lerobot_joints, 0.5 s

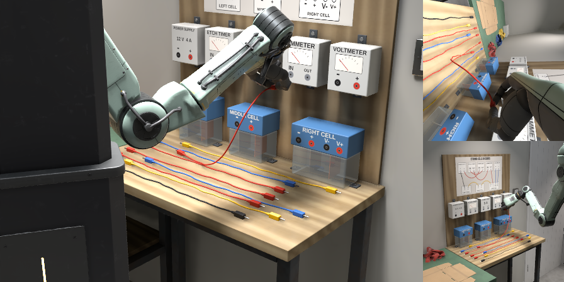R joints 80 23 101 46 -89 -108, 335 -582 253, 29 -67 -68, 91 42 -3, 0, tips 22 43 128, 25 69 131, 8 54 76, -13 52 67. Torso joints 758. Base. Camera -955 -41 592, 91 -26 -33, -27 -96 0
{"j1.pos": 80.5, "j2.pos": 23.4, "j3.pos": 101.3, "j4.pos": 46.2, "j5.pos": -89.1, "j6.pos": -107.6, "grip.pos": 0, "thumb_x.pos": 22.4, "thumb_y.pos": 43.0, "thumb_z.pos": 127.8, "index_x.pos": 24.8, "index_y.pos": 68.8, "index_z.pos": 130.9, "middle_x.pos": 8.1, "middle_y.pos": 53.6, "middle_z.pos": 75.9, "ring_x.pos": -13.5, "ring_y.pos": 52.2, "ring_z.pos": 67.4, "t1.pos": 757.5, "forward.pos": 0.0, "left.pos": 0.0, "turn_left.pos": 0.0}

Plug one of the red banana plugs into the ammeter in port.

{"j1.pos": 78.4, "j2.pos": 31.2, "j3.pos": 90.0, "j4.pos": 50.1, "j5.pos": -89.3, "j6.pos": -112.3, "grip.pos": 0, "thumb_x.pos": 24.4, "thumb_y.pos": 58.0, "thumb_z.pos": 120.8, "index_x.pos": 28.0, "index_y.pos": 51.8, "index_z.pos": 119.9, "middle_x.pos": 8.1, "middle_y.pos": 53.4, "middle_z.pos": 75.8, "ring_x.pos": -13.5, "ring_y.pos": 52.3, "ring_z.pos": 67.5, "t1.pos": 757.5, "forward.pos": 0.1, "left.pos": 0.0, "turn_left.pos": 0.0}
